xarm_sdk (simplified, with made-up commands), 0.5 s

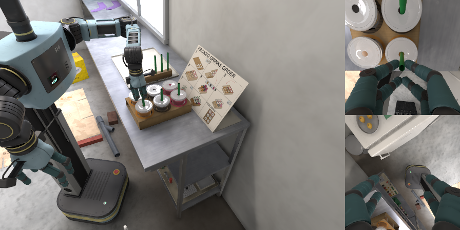R 308 -414 1188, 0 1 -100, -100 -9 0, 84, tips 18 -50 132, 19 50 131, -19 50 131, -19 -50 131. L 412 95 1060, 1 -1 -100, 58 -81 1, 6, tips 18 10 131, 19 -12 131, -19 -8 130, -19 6 131. Base. Camera 673 -648 1698, -9 71 -70, 99 14 1
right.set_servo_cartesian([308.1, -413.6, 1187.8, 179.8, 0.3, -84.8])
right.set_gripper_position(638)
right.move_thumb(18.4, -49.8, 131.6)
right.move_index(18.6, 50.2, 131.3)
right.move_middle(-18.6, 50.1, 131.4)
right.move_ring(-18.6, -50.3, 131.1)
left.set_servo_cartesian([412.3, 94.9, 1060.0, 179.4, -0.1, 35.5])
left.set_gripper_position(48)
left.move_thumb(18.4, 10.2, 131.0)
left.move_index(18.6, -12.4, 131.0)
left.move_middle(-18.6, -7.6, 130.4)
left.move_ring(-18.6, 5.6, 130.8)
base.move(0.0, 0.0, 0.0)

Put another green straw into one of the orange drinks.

right.set_servo_cartesian([308.0, -413.5, 1187.8, 179.9, 0.2, -84.8])
right.move_index(18.6, 50.2, 131.4)
right.move_middle(-18.6, 50.1, 131.5)
right.move_ring(-18.6, -50.2, 130.9)
left.set_servo_cartesian([412.0, 100.5, 1087.0, 179.6, 0.0, 34.6])
left.set_gripper_position(278)
left.move_thumb(18.4, 25.6, 131.1)
left.move_index(18.6, -26.0, 131.1)
left.move_middle(-18.6, -24.2, 131.0)
left.move_ring(-18.6, 24.5, 130.9)
base.move(0.1, -0.1, 0.0)
